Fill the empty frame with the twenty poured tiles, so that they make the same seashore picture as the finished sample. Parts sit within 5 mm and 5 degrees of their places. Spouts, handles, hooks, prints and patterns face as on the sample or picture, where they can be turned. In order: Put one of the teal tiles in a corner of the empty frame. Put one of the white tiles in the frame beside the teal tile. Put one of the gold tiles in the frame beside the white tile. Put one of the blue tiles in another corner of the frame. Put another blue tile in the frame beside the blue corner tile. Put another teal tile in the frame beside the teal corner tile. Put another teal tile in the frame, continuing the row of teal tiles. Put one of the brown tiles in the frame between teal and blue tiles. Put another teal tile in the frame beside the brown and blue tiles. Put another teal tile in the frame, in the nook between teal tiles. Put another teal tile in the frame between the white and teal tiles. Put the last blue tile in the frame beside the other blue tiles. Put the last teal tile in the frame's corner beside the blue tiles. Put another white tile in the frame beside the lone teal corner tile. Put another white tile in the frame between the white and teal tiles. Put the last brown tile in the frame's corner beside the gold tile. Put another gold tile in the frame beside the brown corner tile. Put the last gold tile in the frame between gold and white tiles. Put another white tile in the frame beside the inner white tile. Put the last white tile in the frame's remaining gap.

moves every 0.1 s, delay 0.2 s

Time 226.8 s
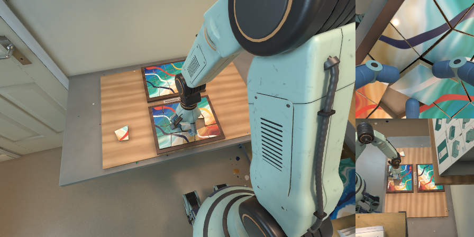C561 R511660329501600491460509591046t500472635i530513637m470514638e530520297

R500501500502500500500
R501503499507500501500
R500504498509500502500
R499505497506501501500
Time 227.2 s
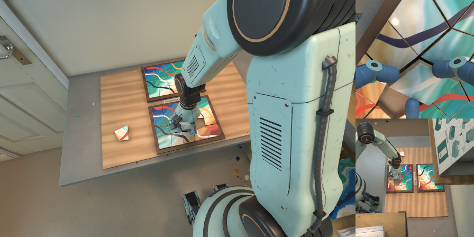C561 R511660329501600493460507591046t500472635i530513637m470514638e530520296

R499505499
R499504500
hold
hold
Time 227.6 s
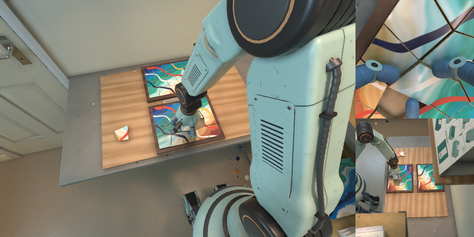C561 R510662329500600501461500592046t500472635i530513637m470514638e529520296

hold
hold
hold
hold
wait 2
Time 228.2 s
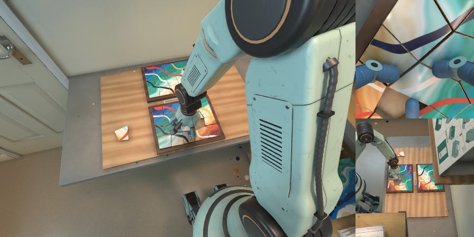C561 R510662329500600500461500592046t500472635i530513637m470514638e529520296

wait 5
Ri492499497m508499497
R501500499t500498500i495501499m505501499
Rt500494502i500504501m500503500
Rt500492504i503505502m498505501
R500498499t500493503i503505502m497505501
R500496500
R500494500m499501500
